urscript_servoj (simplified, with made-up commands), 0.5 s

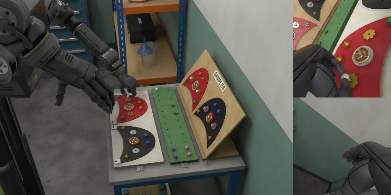R joints 37 122 -8 118 116 -70 20, 365 -388 546, 0 0 -100, 100 0 0, 81, tips 13 -10 103, 18 89 104, 3 90 105, -11 90 102, -24 88 86. L joints -20 67 -23 110 37 -24 17, 352 327 21, 0 0 -100, -91 41 0, 3, tips 15 -26 90, 15 -48 92, 5 -36 58, -8 -34 51, -18 -34 46. Torso joints 904. Base. Camera 517 -872 923, -5 80 -60, 100 5 -2
right: servoj([0.6477, 2.1224, -0.1428, 2.0513, 2.0260, -1.2160, 0.3562])
right: rq_move(0)
right: set_thumb([0.013, -0.010, 0.103])
right: set_index([0.018, 0.089, 0.104])
right: set_middle([0.003, 0.090, 0.105])
right: set_ring([-0.011, 0.090, 0.102])
right: set_little([-0.024, 0.088, 0.086])
left: servoj([-0.3551, 1.1752, -0.4075, 1.9227, 0.6478, -0.4169, 0.3012])
left: rq_move(244)
left: set_thumb([0.015, -0.026, 0.090])
left: set_index([0.015, -0.048, 0.092])
left: set_middle([0.005, -0.036, 0.058])
left: set_ring([-0.008, -0.034, 0.051])
left: set_little([-0.018, -0.034, 0.046])
set_torso([0.904])
set_base([0.000, 0.000, 0.0000])

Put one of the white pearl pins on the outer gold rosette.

right: servoj([0.6465, 2.1226, -0.1418, 2.0512, 2.0260, -1.2158, 0.3566])
left: servoj([-0.3478, 1.1660, -0.4160, 1.9126, 0.6465, -0.4139, 0.2940])
left: rq_move(254)
left: set_thumb([0.015, -0.031, 0.089])
left: set_index([0.016, -0.043, 0.089])
left: set_middle([0.005, -0.036, 0.059])
left: set_ring([-0.008, -0.035, 0.051])
